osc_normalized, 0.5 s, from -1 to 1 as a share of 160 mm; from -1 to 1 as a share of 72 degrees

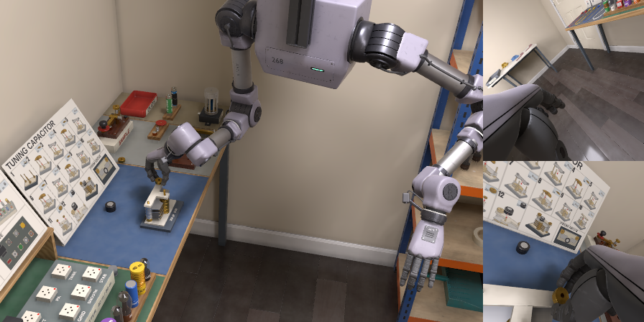R 284 -362 105, 0 0 -100, -22 -98 0, 23, tips 14 28 124, 22 66 125, 5 65 125, -12 42 56, -27 38 52. L 329 449 126, 0 0 -100, -100 0 0, 96, tips 15 12 123, 26 -105 124, 5 -106 125, -16 -106 122, -40 -102 103. Base. Camera 1492 469 1158, -76 -34 -56, -43 90 4

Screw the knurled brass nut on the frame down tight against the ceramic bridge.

[0.004, 0.002, -0.001, 0.004, 0.001, 0.769, 0.39, 0.006, -0.016, 0.000, 0.000, 0.013, 0.004, 0.000, 0.016, 0.000, 0.001, -0.004, 0.036, 0.001, -0.006, 0.031, 0.000, 0.000, 0.000, 0.000, 0.000, 0.000, -1.00, 0.000, 0.000, 0.000, 0.000, 0.000, 0.000, 0.000, 0.000, 0.000, 0.000, 0.000, 0.000, 0.000, 0.000, 0.000, 0.000, 0.000, 0.000]
